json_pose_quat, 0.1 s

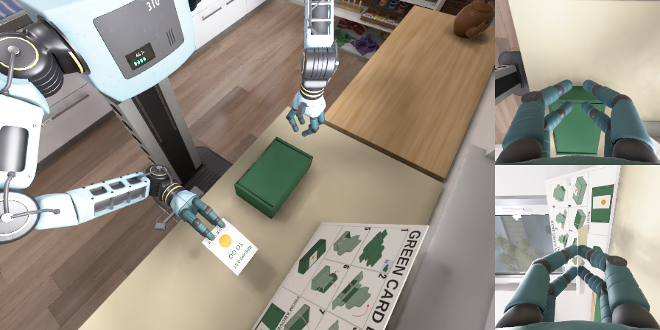R 468 -210 865, 100 -1 0, 0 0 -100, 0, tips 19 -5 131, 19 6 130, -19 6 131, -19 -5 131. L 468 191 867, 0 0 -100, 100 1 0, 14, tips 19 15 131, 19 -15 131, -19 -15 131, -19 14 131. Base. Camera 660 -281 1443, -36 39 -85, 78 62 -5
{"right": {"position": [0.468, -0.210, 0.865], "rotation": [0.497, -0.496, 0.505, -0.502], "gripper": 0.000, "thumb": [0.019, -0.005, 0.131], "index": [0.019, 0.006, 0.130], "middle": [-0.019, 0.006, 0.131], "ring": [-0.019, -0.005, 0.131]}, "left": {"position": [0.468, 0.191, 0.867], "rotation": [0.001, -0.703, -0.711, -0.002], "gripper": 0.014, "thumb": [0.019, 0.015, 0.131], "index": [0.019, -0.015, 0.131], "middle": [-0.019, -0.015, 0.131], "ring": [-0.019, 0.014, 0.131]}, "base": [0.000, 0.000, 0.000]}

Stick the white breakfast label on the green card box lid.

{"right": {"position": [0.457, -0.156, 0.865], "rotation": [0.498, -0.497, 0.503, -0.501], "thumb": [0.019, 0.004, 0.126], "index": [0.019, -0.008, 0.123], "middle": [-0.019, -0.010, 0.123], "ring": [-0.019, 0.011, 0.123]}, "left": {"position": [0.467, 0.191, 0.867], "rotation": [0.000, -0.703, -0.711, -0.001], "thumb": [0.019, 0.016, 0.131], "index": [0.019, -0.015, 0.132], "middle": [-0.019, -0.014, 0.130]}}
